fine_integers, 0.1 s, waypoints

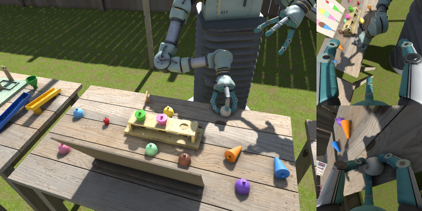R 522 -82 27, 79 0 -61, -61 0 -79, 41, tips 0 -19 145, 29 15 146, -30 15 146. L 357 98 268, 21 -71 -67, -94 -33 5, 142, tips 0 82 147, 71 -41 147, -71 -41 147. Base. Camera 1276 -305 732, -75 -7 -66, -3 100 -8
52172,-8156,2696,-16809,16753,-8208,4072,0,-1887,14546,2932,1489,14640,-2972,1508,14634,35668,9780,26821,20493,-14105,8558,14210,0,8202,14656,7110,-4104,14652,-7111,-4104,14652,0,0,0

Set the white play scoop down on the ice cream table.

52275,-8539,5053,-16808,16752,-8208,2572,0,-1441,14372,1764,960,14263,-1812,1062,14261,35670,9800,26820,20494,-14118,8572,14210,0,8202,14656,7111,-4104,14652,-7111,-4104,14652,0,0,0
